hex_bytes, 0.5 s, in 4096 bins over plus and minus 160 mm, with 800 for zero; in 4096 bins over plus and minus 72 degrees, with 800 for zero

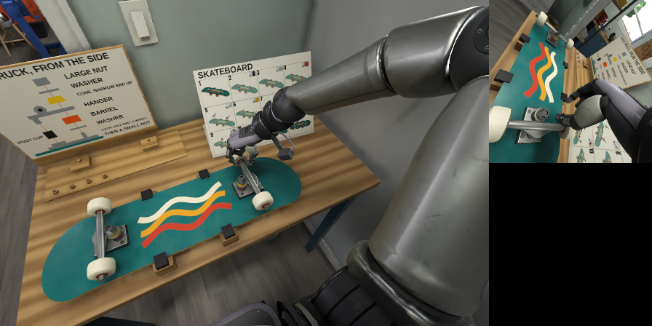R -8 445 352, 0 100 0, -100 0 10, 15, tips 13 20 104, 13 58 106, 5 37 63, -8 34 55. Base. Head -25 52. Camera 637, 0 79 62, 100 0 0

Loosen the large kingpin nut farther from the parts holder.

80B8049D78008007F1CFE800800800800800800800800800800800800800800800800800
